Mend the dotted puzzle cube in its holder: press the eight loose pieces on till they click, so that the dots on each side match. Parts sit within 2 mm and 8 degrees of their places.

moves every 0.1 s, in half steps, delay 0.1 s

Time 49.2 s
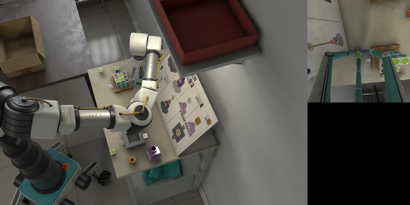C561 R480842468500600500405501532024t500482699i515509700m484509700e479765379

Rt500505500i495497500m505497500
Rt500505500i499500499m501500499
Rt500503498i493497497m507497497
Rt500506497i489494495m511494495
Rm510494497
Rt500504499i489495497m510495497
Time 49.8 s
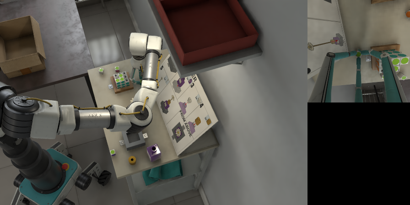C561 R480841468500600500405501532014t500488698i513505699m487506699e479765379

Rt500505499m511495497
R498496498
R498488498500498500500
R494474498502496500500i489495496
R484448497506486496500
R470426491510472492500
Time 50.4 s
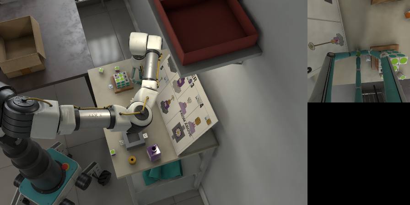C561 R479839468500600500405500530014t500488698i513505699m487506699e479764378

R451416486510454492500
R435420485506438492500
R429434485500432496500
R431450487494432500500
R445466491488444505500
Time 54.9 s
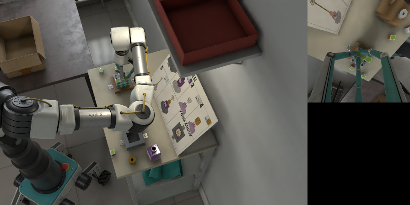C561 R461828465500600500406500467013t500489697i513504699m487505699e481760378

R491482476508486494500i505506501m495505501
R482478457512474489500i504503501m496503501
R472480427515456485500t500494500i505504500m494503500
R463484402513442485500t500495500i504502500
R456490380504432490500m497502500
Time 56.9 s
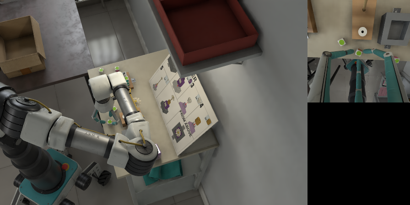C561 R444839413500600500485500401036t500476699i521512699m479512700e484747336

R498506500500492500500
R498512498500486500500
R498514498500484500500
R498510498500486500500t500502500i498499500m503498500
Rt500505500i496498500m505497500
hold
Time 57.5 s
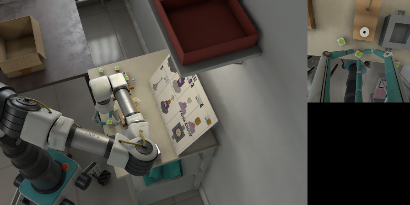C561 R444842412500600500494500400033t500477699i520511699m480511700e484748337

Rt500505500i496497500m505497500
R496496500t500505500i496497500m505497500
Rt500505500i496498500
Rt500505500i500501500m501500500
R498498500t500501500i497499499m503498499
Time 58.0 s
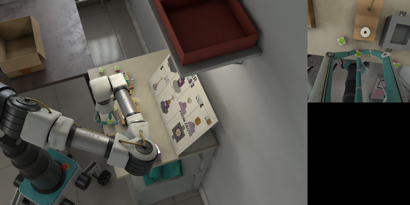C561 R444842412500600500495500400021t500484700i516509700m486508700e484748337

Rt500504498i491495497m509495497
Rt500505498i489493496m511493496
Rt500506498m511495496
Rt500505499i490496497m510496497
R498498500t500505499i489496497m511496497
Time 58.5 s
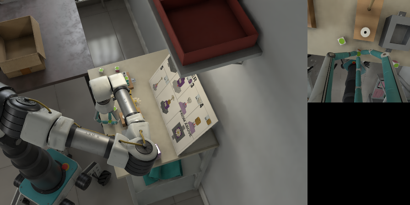C561 R444841412500600500495500400014t500488698i514506699m488505699e484748337

R498492500
R498482502
R501464514502496498500
R503448528502494498500
R510436550504490498500
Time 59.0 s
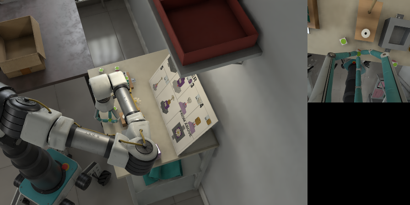C561 R445836415500600500497500400013t500489698i514506699m488505700e485747338

R515430565504488496500
R518430581508486494500e508500550
R520434589512484489500
R523444595519484485500
R523454595521484483500
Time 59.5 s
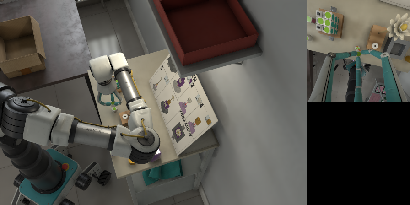C561 R450823432506600508507507401013t500489698i514506699m488505700e486748348

R523466595521484483500
R523476597519484485500
R523486599514484489500
R525494599506484494500
R525496595494484500500
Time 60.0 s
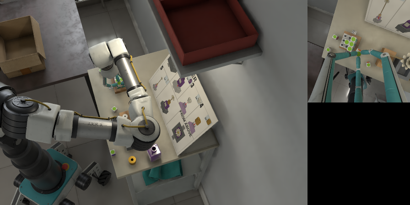C561 R456818455513597520520517404013t500489698i514506699m488505700e486751361

R524498589482484507500
R520500577475484513500
R515502559473486515500
R508506538477488513500
R503508520484492509500
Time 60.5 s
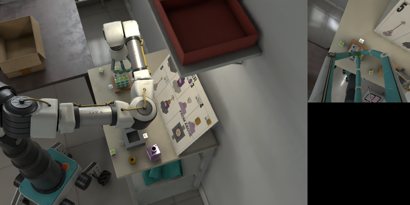C561 R460819470502600504530503405013t500489698i514506699m488505700e482754381

R500512508490496504500
R500510502
R500508500
hold
R496502500
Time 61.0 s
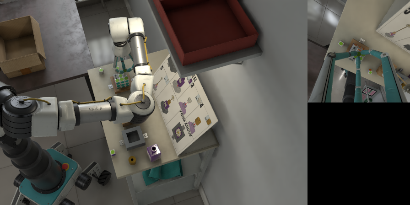C561 R461821470500600500532500405013t500489698i514506699m488505700e481755384

hold
hold
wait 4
R496498498
R496500494500502500500
R496502494
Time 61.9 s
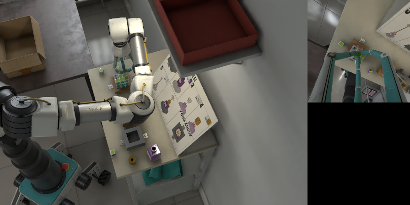C561 R460822470500600500532500405013t500489698i514506699m488505700e481755384

R496506496
R496508498
R496512498
R496512498
R496510496
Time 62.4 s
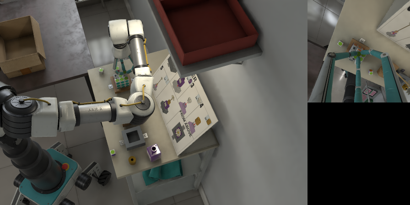C561 R460824470500600500531500405013t500489698i514506699m488505700e481756384

R496510496
R498510496
R498510498
R498510500
R496508500
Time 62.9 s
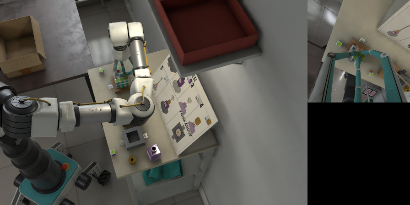C561 R460827469500600500531500405013t500489698i514506699m488505700e481757383

hold
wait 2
R498496498t500503499i491496497m509497497
R498492498t500499500i495499498m504500498
R498488500t500494501i501502500m498503500
R498486504t500493501i502503500m496504500
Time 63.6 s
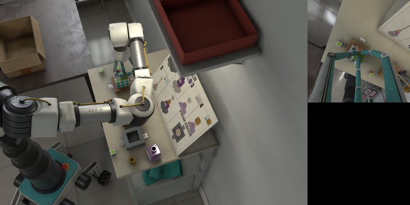C561 R460827469500600500531500405015t500487699i513507699m488505699e481757383

R498488504t500494501i503503501m495505501
Rm497502500
R498498500t500505500i496498500m504498500
Rt500505500
R496500500t500505500i495497500
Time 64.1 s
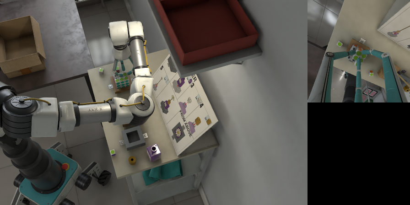C561 R460826470500600500531500405017t500486699i513507699m487507700e481757384

R496500500t500505500i496497500m504497500
R496502500t500505500i496497500m504498500
R498502498t500505500i495497500m504498500
R498504498t500505500i496498500m504498500
R498506498t500505500i495498500m504497500
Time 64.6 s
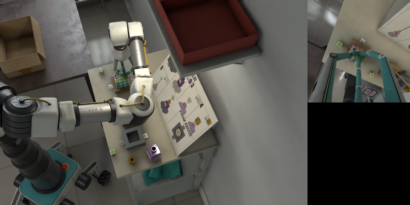C561 R460827470500600500531500405002t500493700i506503700m493504700e481757384

R498510500t500505500i496498500m504497500
R498512500t500502499i497498499m502499499
R498516500t500507497i491494496m508495496
R498522498t500510496i488492495m512493495
R498524498
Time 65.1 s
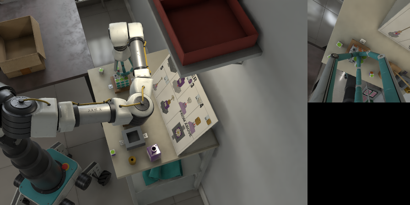C561 R460828470500600500531500405000t500496699i504504699m495504699e481757384

R498528498
R498532498
R500500502500500500500
R498500498
hold
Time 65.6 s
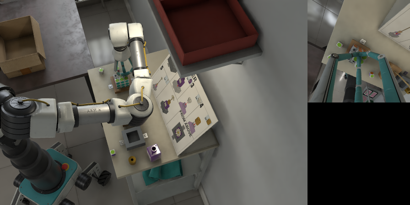C561 R460828471500600501531500405000t500496699i504504699m495504699e481757384

hold
hold
hold
R496496496
R496490490500498498500
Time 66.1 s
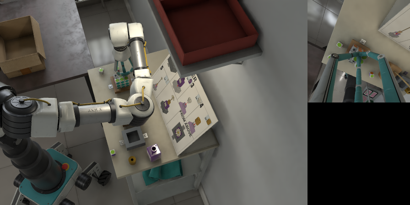C561 R460828470500600501531501405000t500496699i504503699m495503699e481757383

R491484474506492496500
R484478455512484491500t500508497
R474482423514474489500t500502498i496497497m504497497
R467486399512464489500t500489500i508504499m493504499
R462496378504458494500t500481500i516508500m485509500
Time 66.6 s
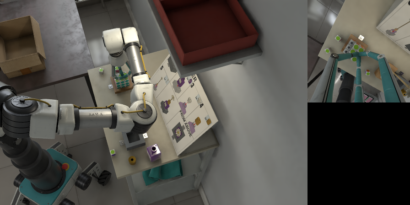C561 R457825459506599508544505410001t500493699i506503699m494503698e484754370

R460502370494454498500t500482501i516509501m485509501
R462514376486456505500
R467526391482460507500
R476540417484468509500
R481550439488476507500
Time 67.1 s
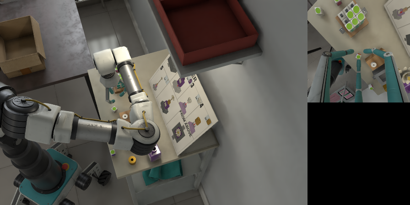C561 R450829434502600503570500428036t500475700i521512700m479512699e486750352

R488552465494486504500
R491548482
R496534494
R498522498
R498510500
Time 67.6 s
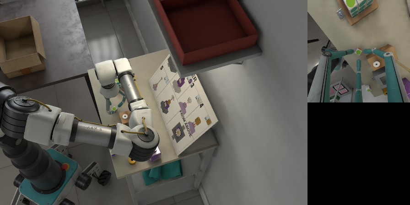C561 R449838429500600500574500433036t500475700i521512700m479512699e485752350

hold
hold
hold
R496504502
R494512504500498500500
R494514504
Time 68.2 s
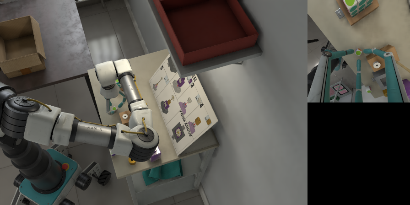C561 R448840429500600500574500433036t500475700i521512700m479512699e485753350

R496512502t500503500i497499500m502499500
Rt500505500i495497500m504497500
R498500498t500505500
R498496498t500505500i496497500m504498500
Rt500505500i495497500m504498500
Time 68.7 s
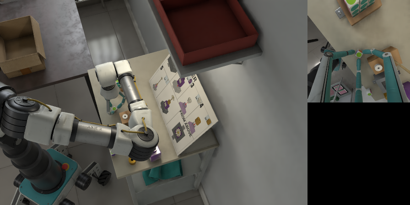C561 R448842430500600500575500434026t500480700i517510700m483510699e485754351

Rt500505500m504498500
Rt500505500i495498500m504498500
Rt500505500i500500499m500501500
Rt500503499i495497498m504498498
Rt500506497i489494496m510494496
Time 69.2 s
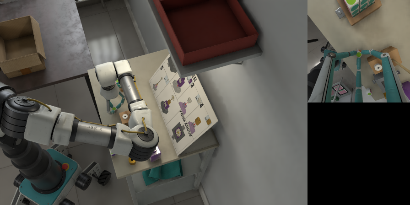C561 R448842430500600500575500434018t500487700i514508699m485509700e485754351

Rm511493496
Rt500505498
R498498500t500504499i489496497m511496497
R500490502
R504478504
R517456515504506498500
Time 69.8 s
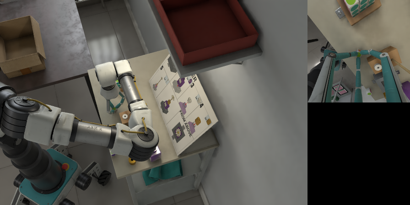C561 R448841430500600500575500434012t500490698i512505699m486506699e485753351

R532438533508510494500
R549424556515518489500
R560422579523522485500
R555428601529528483500
R542436618531528484500
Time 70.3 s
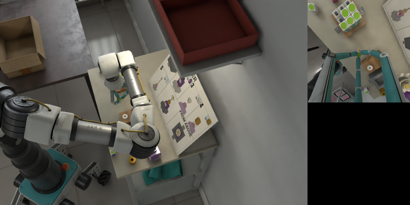C561 R458827441507599510567503426012t500490698i512505699m486506699e486749353

R518448629528530491500e498510574
R498462630518530499500
R480474617504530508500
R473484597493528516500
R475492571481528519500
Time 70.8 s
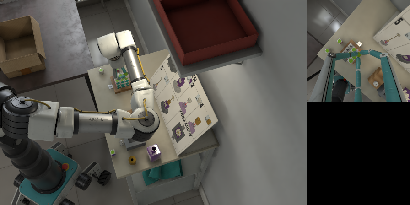C561 R461818469513597520549512413012t500490698i512505699m486506699e484754375

R484498547475526521500
R491504524475520517500
R496508510479514513500
R498512502486508507500
R496512500
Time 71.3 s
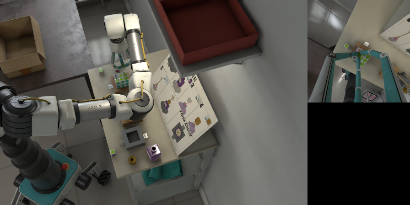C561 R458819476501600502533502406012t500490698i512505699m486506699e479755389

R498512498498502500500
R498508498
hold
hold
hold
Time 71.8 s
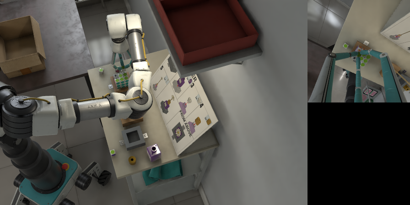C561 R458822476500600500532500405012t500490698i512505699m486506699e479756390

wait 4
R498500498
R498502498
R498506498
R498510498
R498512498
R498512498
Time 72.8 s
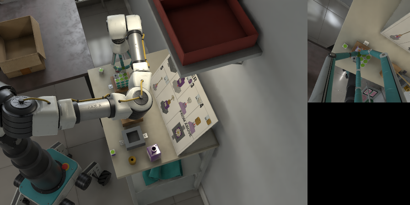C561 R458823476500600500532500405012t500490698i512505699m486506699e479757389

R498510498
R498510498
R498512498
R496512498
R496512498
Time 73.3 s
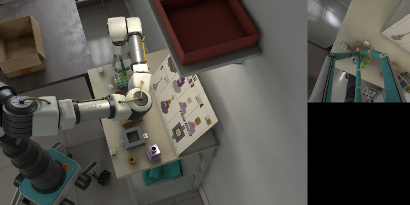C561 R459826475500600500532500405012t500490698i512505699m486506699e479758389

R496510500
R498512500
R498510500
R498514498
R498520498
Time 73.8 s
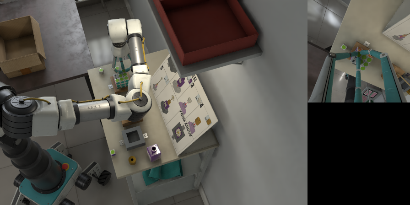C561 R458828476500600500532500405012t500491698i512505699m486506699e478759389

R498524498
R498528498
R498530498
R498500500
hold
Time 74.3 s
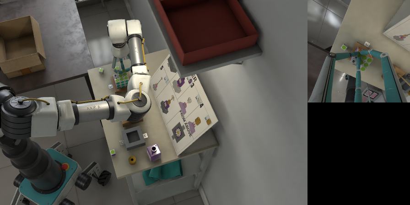C561 R458829476501600501532501405012t500491697i512505699m486507698e478759389

hold
R498500498
hold
hold
R498498498t500503499i490496497m510496497
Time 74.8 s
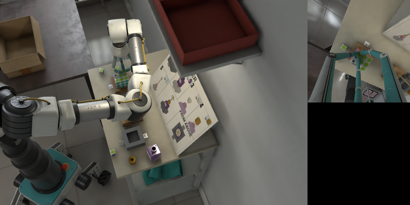C561 R458829476500600500532500405012t500491698i512505699m486506699e478759389

R498496498t500498500i495499498m506499498
R496494498t500492501i502503500m500502500
R490492500502496500500t500490502i505505501m497504501
R476488503508486496500i505506501m496504501
R456488508514470491500
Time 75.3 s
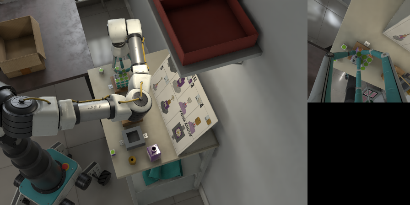C561 R457828476501600502534501406024t500481700i516509700m484509699e479758389

R429490515517450489500t500494500i505503500m495503500
R405494523517434487500t500495500
R391498531512422489500
R387502533502418492500
R403512531492420496500
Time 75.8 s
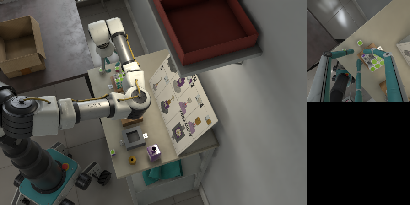C561 R439827482505599513575505434035t500476700i521512700m479512700e476759394

R425520526482426499500
R453532518480440503500
R473542511480456503500
R488544505486474503500
R496540500
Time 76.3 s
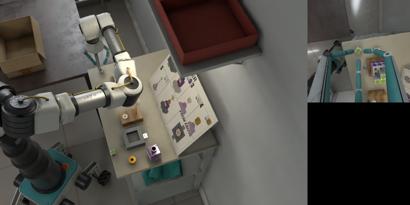C561 R428834485501600501595500470035t500476700i521512700m479512700e469761406

R498530500
R498520498
hold
hold
hold
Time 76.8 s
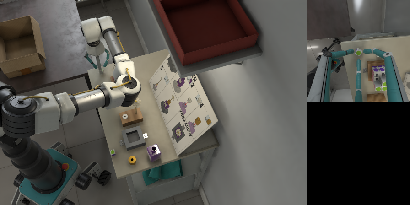C561 R428839485500600500596500471035t500476700i521512700m479512700e468763406

hold
R498506500500498500500
R496512502
R496514502
R496510500500498500500t500503500i497498500m503499500
Rt500505500i495497500m504497500
